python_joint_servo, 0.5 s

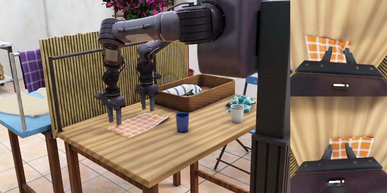R joints 88 14 -125 65 -57 13 55, 564 -126 41, 0 0 -100, -100 0 0, 42. L joints 86 10 -121 60 -59 11 51, 575 97 42, 1 -1 -100, 100 -6 1, 42. Torso joints 793. Camera -448 1068 583, 62 -72 -29, -77 -64 -5
right.servo_j([1.543, 0.243, -2.180, 1.132, -0.990, 0.220, 0.966])
right.gripper.move(0.042)
left.servo_j([1.501, 0.180, -2.111, 1.042, -1.029, 0.199, 0.885])
left.gripper.move(0.042)
torso.move(0.793)

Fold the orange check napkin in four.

right.servo_j([1.696, 0.359, -2.190, 1.370, -1.020, 0.218, 0.782])
right.gripper.move(0.053)
left.servo_j([1.617, 0.453, -2.056, 1.340, -0.995, 0.163, 0.813])
